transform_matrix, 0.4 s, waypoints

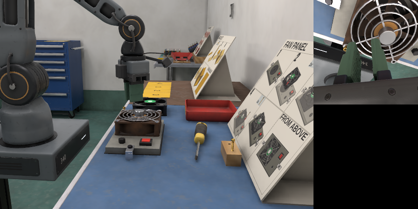R 370 32 104, 1 0 -100, 58 -81 1, 19. Base. Camera 503 -768 288, -8 97 -25, 100 9 1
matrix: 0.814 0.581 0.010 0.370 0.581 -0.814 -0.005 0.032 0.005 0.009 -1.000 0.104; gripper: 0.019
base: 0.000 0.000 0.000

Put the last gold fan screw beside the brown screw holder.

matrix: 0.865 0.501 -0.001 0.336 0.501 -0.865 0.001 0.056 0.000 -0.001 -1.000 0.083
